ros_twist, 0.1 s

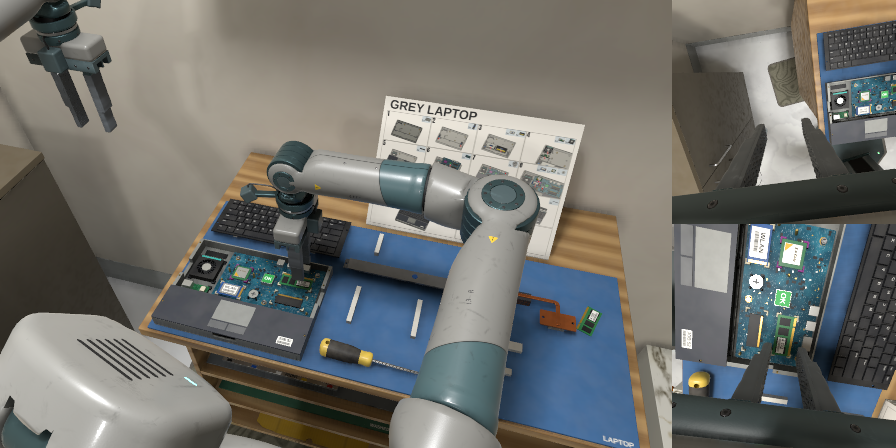R 593 -50 896, 0 0 -100, 99 -16 0, 35. L 700 337 1154, 0 0 -100, -19 -98 0, 50. Base. Camera -56 -180 1696, 69 6 -72, 8 -100 0

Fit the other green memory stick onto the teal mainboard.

right_twist: {linear: {x: -0.014, y: -0.239, z: -0.008}, angular: {x: 0.01, y: -0.01, z: 0.45}}
right_gripper: {position: 0.044}
left_twist: {linear: {x: -0.004, y: -0.001, z: 0.002}, angular: {x: 0.00, y: 0.00, z: 0.00}}
left_gripper: {position: 0.050}
cmd_vel: {linear: {x: 0.000, y: 0.000}, angular: {z: 0.00}}
